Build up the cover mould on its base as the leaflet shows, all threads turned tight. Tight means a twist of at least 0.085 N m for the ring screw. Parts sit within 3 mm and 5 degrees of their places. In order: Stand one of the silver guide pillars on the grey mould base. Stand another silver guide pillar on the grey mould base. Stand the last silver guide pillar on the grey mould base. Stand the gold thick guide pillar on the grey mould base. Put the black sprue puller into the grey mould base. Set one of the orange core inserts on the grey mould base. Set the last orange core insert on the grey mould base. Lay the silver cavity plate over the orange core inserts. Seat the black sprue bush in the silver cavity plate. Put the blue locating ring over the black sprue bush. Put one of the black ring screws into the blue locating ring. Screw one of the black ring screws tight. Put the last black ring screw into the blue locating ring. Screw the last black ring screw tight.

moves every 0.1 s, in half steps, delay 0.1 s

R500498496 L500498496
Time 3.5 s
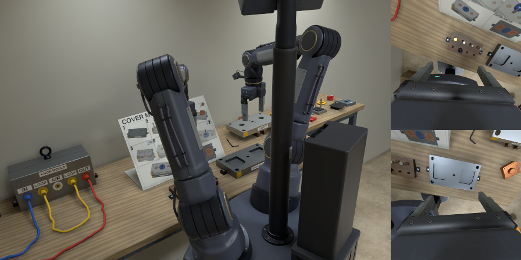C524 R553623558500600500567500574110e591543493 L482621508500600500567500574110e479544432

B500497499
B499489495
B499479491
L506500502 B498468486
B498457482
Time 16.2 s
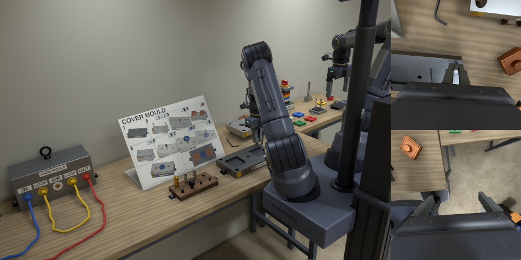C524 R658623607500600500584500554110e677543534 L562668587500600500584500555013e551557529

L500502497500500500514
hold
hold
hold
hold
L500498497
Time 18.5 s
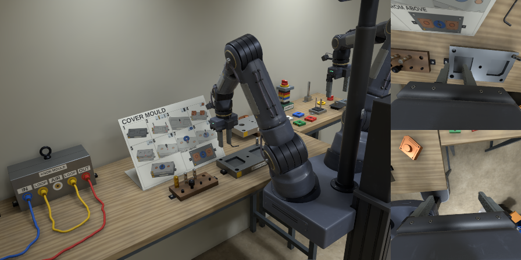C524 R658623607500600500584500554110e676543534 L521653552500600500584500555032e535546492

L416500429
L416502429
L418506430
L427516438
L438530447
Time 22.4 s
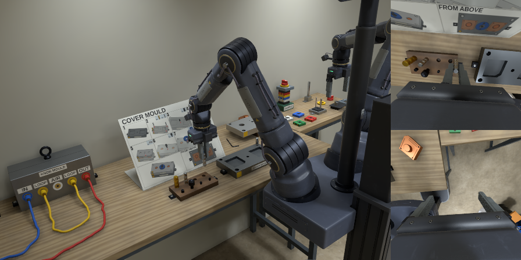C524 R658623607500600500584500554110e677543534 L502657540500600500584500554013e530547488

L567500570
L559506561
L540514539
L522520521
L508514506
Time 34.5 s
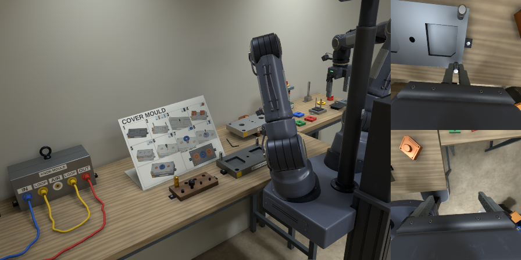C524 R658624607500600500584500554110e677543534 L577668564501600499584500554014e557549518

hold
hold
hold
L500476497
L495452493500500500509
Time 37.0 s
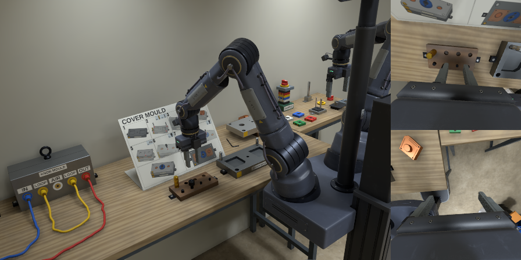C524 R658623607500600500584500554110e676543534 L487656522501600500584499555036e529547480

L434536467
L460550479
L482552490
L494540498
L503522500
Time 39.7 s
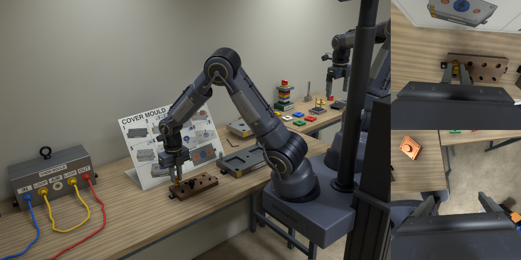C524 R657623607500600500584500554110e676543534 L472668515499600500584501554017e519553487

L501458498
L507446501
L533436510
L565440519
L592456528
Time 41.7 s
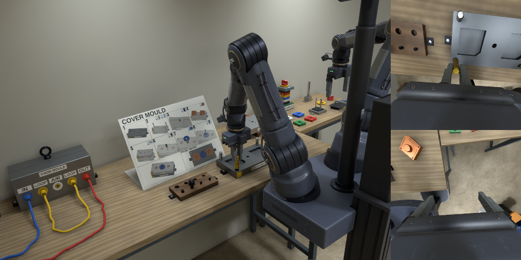C524 R658623607500600500584500554110e676543534 L533661535500600500584500555017e537544482

hold
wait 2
L500502497
L500506497499502502500
L500516497
L501524498
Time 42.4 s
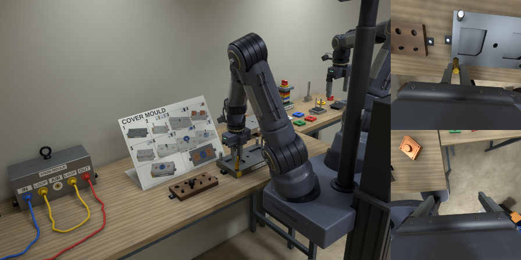C524 R658623607500600500584500554110e676543534 L533662535499600500584501554017e536544483

L501530498
L500530497
L500518497
hold
L501500498
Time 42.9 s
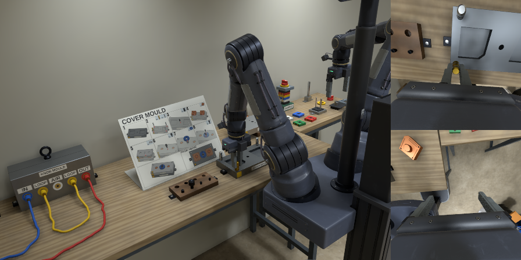C524 R658623607500600500584500554110e676543534 L533668535499600500584501554017e535545490

hold
L501500498500500500514
hold
hold
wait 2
L500500497
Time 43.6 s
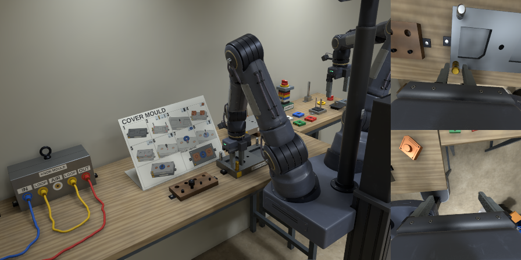C524 R658623607500600500584500554110e676543534 L533668535499600500584501554031e535545490

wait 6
L498500499
hold
hold
hold
L501474498
L497450495500500500493
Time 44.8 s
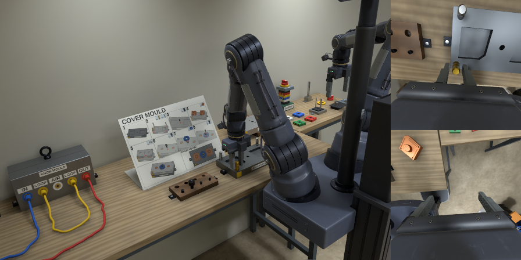C524 R658623607500600500584500554110e676543534 L533668535499600500584501554031e535545490

L476432485
L451434471
L423452458
L407474449
L399492446500498500500
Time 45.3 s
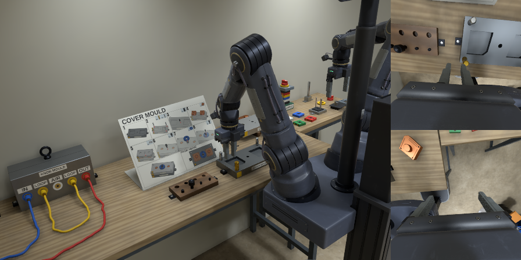C524 R658623607500600500584500554110e676543534 L524654530500600500584500554024e537544473

L398498444
L398500444
L399500446
L399506446
L405516448
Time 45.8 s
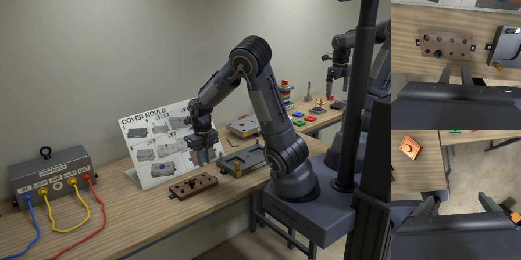C524 R658623607500600500584500554110e676543534 L498653516500600500584500555024e536544470

L421534457
L441552468
L461566478
L478570486500500500500
L492560494
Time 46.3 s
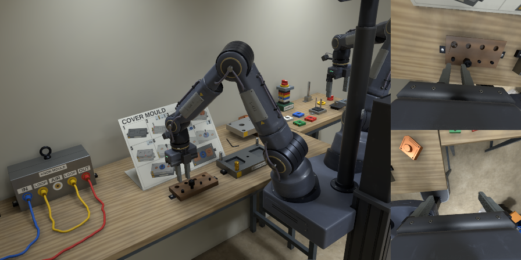C524 R657623607500600500584500554110e677543534 L479664507500600500584500555024e526548479

L498544499
L501522498
hold
hold
hold
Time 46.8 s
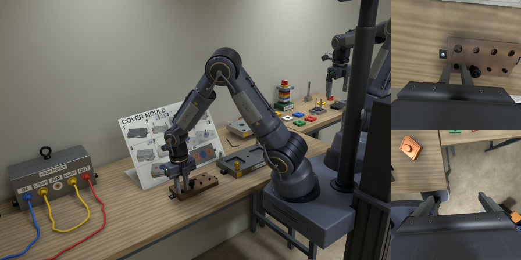C524 R657623607500600500584500554110e676543534 L478674506500600500584500555024e520553484

hold
hold
hold
L503498500
L503498500500500500476
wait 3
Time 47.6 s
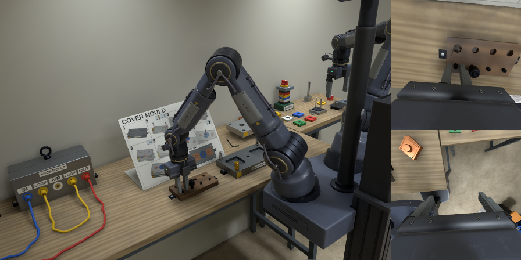C524 R657623607500600500584500554110e676543534 L478673506500600500584500555012e520552484

hold
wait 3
L501488498
L501476498
L501460498
L504446501
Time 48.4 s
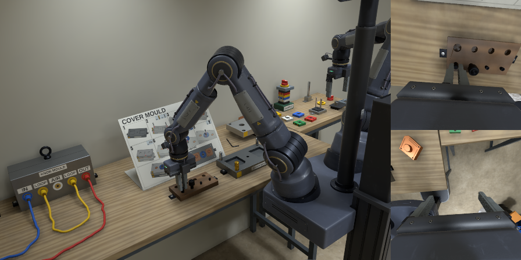C524 R657623607500600500584500554110e676543534 L478671506500600500584500555010e521551483

L517426511
L535414524
L557428544
L575454556
L588478567
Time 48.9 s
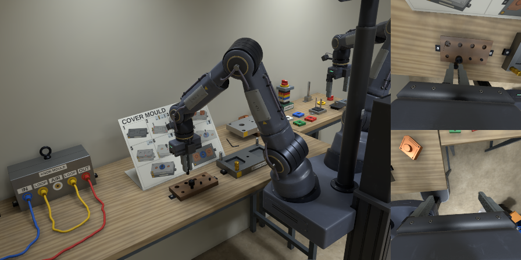C524 R658623606500600500584500554110e677543534 L486653513500600500584500555010e532546474

L589492568
L589500568
L591500569
L591500569
L589498568
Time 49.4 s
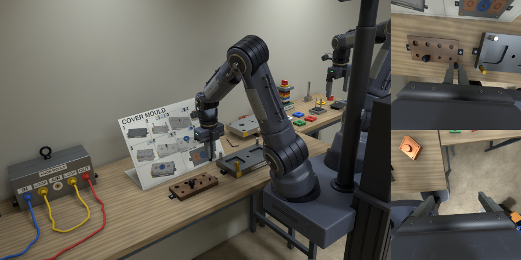C524 R658623607500600500584500554110e676543534 L509652530500600500584500555010e535544475

L592500568
L589500565
L589500568e516498558
L591500569
L585512564
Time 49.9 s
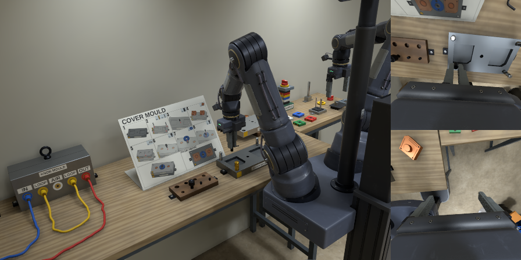C524 R658623607500600500584500554110e676543534 L532652548500600500584500555010e537544486

L577526558
L559544545
L541554529
L520554514
L507542504
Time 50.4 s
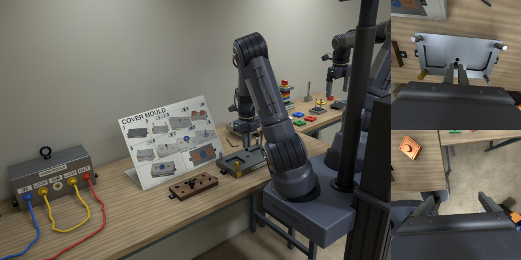C524 R658624607500600500584500554110e676543534 L547661560500600500584500555010e542546504

L501524498
hold
hold
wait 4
L500502497
L500506497
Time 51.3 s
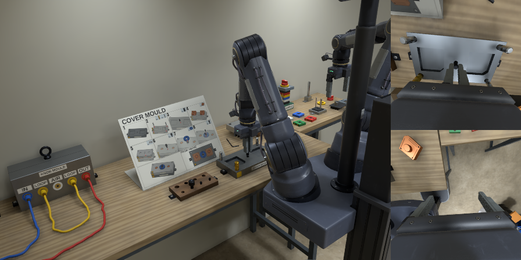C524 R658623607500600500584500554110e676543534 L548666561500600500584500555010e542548509

L500512497
L500518497
L500524497
L500524497
L500514500499500502500
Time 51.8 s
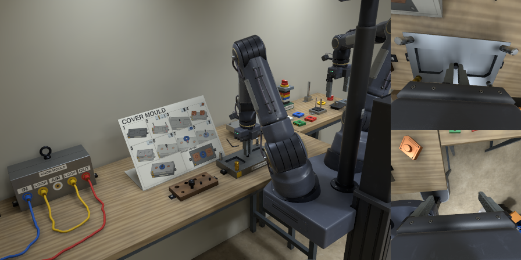C524 R658623607500600500584500554110e676543534 L548670561500600500584500555010e542550512

hold
hold
L500498497
L500498497501500498515
hold
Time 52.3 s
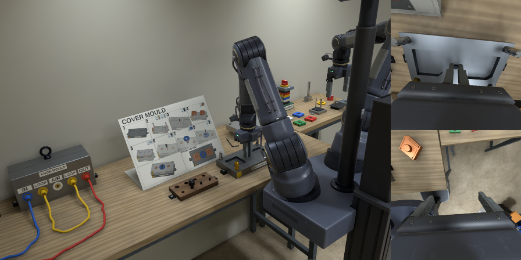C524 R658623607500600500584500554110e677543534 L548672561500600499584501555010e542551514

hold
hold
hold
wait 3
R482512500500480500476 L494482495
R462526502500458500500 L485464487
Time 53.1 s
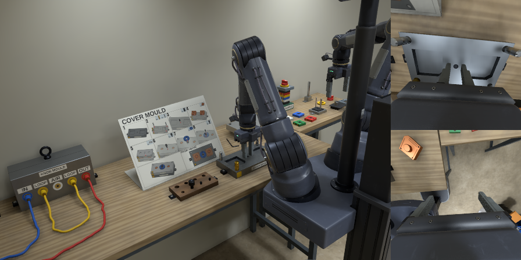C524 R658623607500600500584500554110e676543534 L548672561500600499584500555025e542550514

R442540503500436500500 L461458469
R432546505500426500500 L438464450
R427550506502420501500 L421468438
R427548506502420501500 L417474437
R425550505502418501500 L415476433
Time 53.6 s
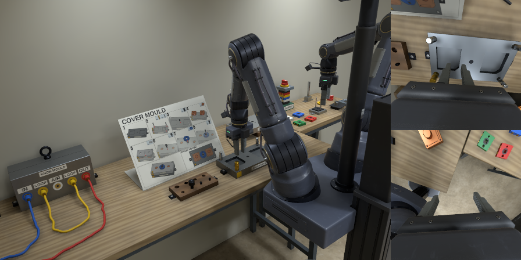C524 R644634608500600499545500589086e675543544 L536663552501600500584500554025e537546500

R425552505500418500500 L417478434
R428552507500418500500 L417478437
R425552507502416501500 L417478437
R428548507502420501500 L420478437
R430548506502420501500 L420478437
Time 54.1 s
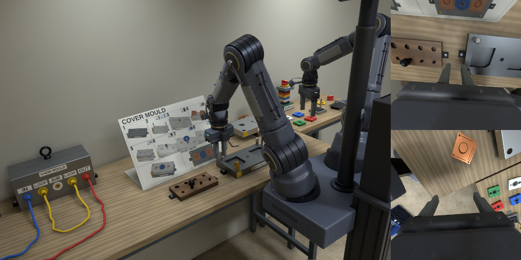C524 R625647610500600500473501596086e669547562 L515657536501600500584500555025e534545483

R428550507502420501500 L418478436
R428552507500418500500 L418478436502500501500
R428550507500420500500 L423478439
R430548506500422500500 L427480443
R444540504502436501500 L444484458
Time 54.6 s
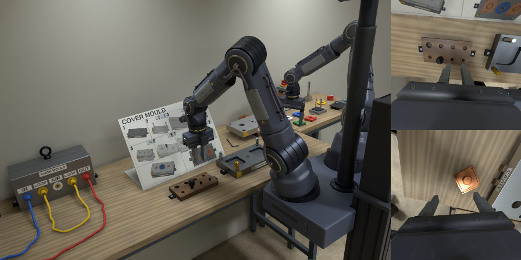C524 R606660612501600500417501555086e659554580 L494652520500600501584499554025e534545473

R463526503500456503500 L465490473
R483512501500478503500 L485494484
R494504500
hold
R501498498500500500500
